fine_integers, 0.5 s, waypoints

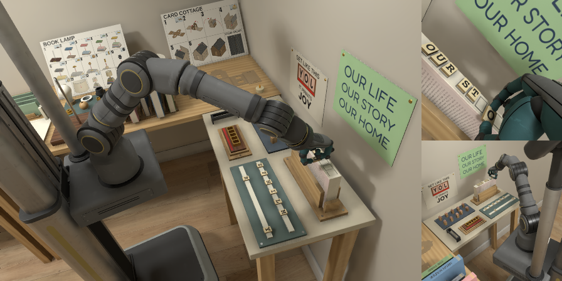R 548 -326 159, 4 -1 -100, 98 -17 4, 8, tips 14 24 91, 15 52 91, 6 38 53. Base. Camera 183 -730 713, 19 74 -65, 92 -37 -15
54757,-32571,15937,23755,19982,399,821,1428,2419,9065,1547,5202,9143,554,3799,5275,0,0,0

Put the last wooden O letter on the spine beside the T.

57705,-32542,15556,23681,19995,472,0,1521,3003,8869,1606,4668,8885,557,3776,5285,0,3,1
